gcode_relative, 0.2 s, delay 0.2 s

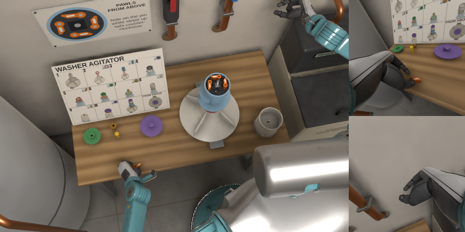R 569 -378 451, 67 47 -57, 58 -82 0, 7, tips 15 31 124, 15 62 126, 7 44 74. L 442 297 40, 17 -36 -92, -91 -41 0, 11, tips 15 -28 125, 15 -65 126, 7 -44 74. Base. Camera 109 316 1541, 27 -17 -95, -52 -86 0

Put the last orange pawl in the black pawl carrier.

T1 G91 G1 X0.0 Y0.0 Z0.0 A0.0 B0.0 C0.0 S6.9
T2 G91 G1 X0.3 Y0.2 Z-4.5 A0.0 B0.0 C0.0 S11.3
